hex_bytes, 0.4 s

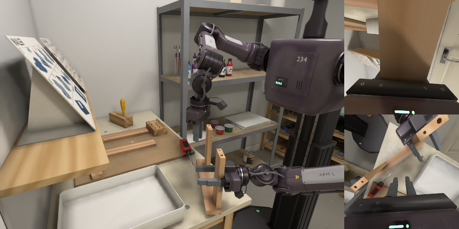R 96 348 668, 0 100 0, -54 0 -84, 20. L 92 433 548, -100 0 1, -1 -2 -100, 59. Base. Camera 574, 0 36 93, 100 1 0

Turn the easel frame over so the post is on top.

4255828D080080897FD163B572D7F48027D0AFB8C3800800800
